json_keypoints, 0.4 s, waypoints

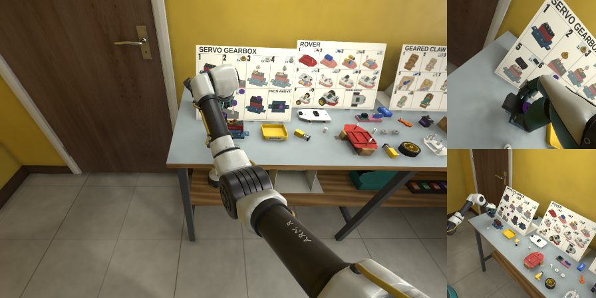R 723 -273 900, 0 0 -100, 93 -38 0, 26, tips 16 26 124, 24 67 125, 6 68 125, -10 43 56, -22 41 51. Base. Head -22 38. Camera 130 -35 1353, 65 -29 -70, -37 -93 4
{"arm": {"points": [723.4, -273.0, 1019.8, 701.8, -264.3, 899.8, 744.8, -281.8, 899.8], "thumb": [15.8, 26.1, 124.1], "index": [23.7, 67.4, 125.5], "middle": [6.2, 67.8, 124.9], "ring": [-9.9, 42.7, 55.7], "little": [-21.8, 41.5, 51.0]}, "base": [0.0, 0.0, 0.000], "head": [-0.385, 0.664]}

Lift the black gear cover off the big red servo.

{"arm": {"points": [729.6, -222.0, 956.1, 715.4, -216.3, 836.0, 744.7, -228.9, 836.2], "thumb": [16.8, 41.9, 120.1], "index": [23.5, 58.5, 123.5], "middle": [5.8, 60.8, 123.0], "ring": [-10.2, 42.6, 55.6], "little": [-21.0, 40.2, 52.4]}}
